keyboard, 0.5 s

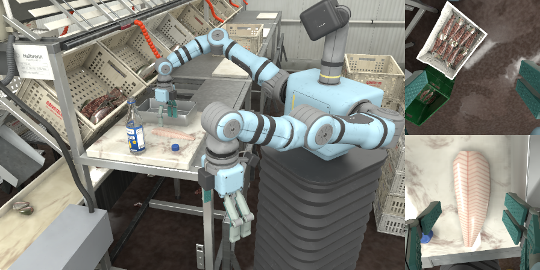R -171 603 1265, -2 100 1, 42 0 91, 89. L 27 494 534, 0 100 0, 49 0 -87, 120. Camera 708, -1 48 88, 100 3 0

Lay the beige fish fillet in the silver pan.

R> d2 f47 w1 k1 e1 l1
